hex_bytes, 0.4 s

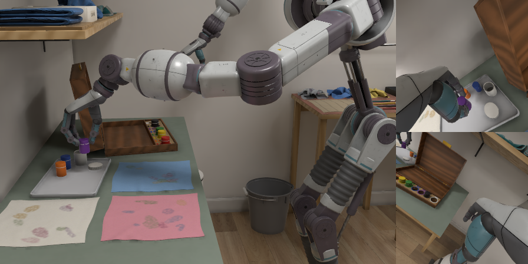R -34 343 2137, 1 100 0, -98 1 -19, 62, tips 21 2 153, 21 114 155, 8 55 93. L -364 427 1352, -1 100 -1, 100 1 4, 23, tips 22 -36 153, 30 -79 155, 5 -79 155. Base. Camera 553, 0 29 96, 100 0 0

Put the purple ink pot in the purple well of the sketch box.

8008008008008008007AC800800800800800800800800800B4CB627DF7F37F67B4EF77F77F17FE800800800800800800800800800
